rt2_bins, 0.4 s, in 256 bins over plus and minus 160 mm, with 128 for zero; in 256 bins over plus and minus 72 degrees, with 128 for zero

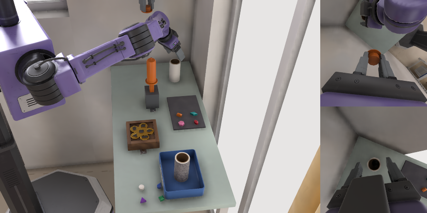R 673 15 144, 49 8 -87, 16 -99 0, 68. L 593 119 338, 0 0 -100, -99 -14 0, 31. Base. Camera -57 -1054 980, 39 64 -66, 86 -52 1

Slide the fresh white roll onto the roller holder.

0 131 130 94 128 128 128 86 128 128 128 128 128 128 255 128 128 128
